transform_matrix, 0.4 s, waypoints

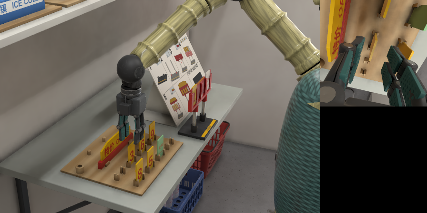R 644 154 125, 0 0 -100, -100 -7 0, 40. Base. Camera -29 1239 866, 42 -79 -45, -88 -47 2
matrix: 0.072 -0.997 0.001 0.644 -0.997 -0.072 0.004 0.154 -0.003 -0.002 -1.000 0.125; gripper: 0.040
base: 0.000 0.000 0.000

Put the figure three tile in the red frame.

matrix: 0.064 -0.998 0.002 0.645 -0.998 -0.064 0.005 0.154 -0.005 -0.002 -1.000 0.092
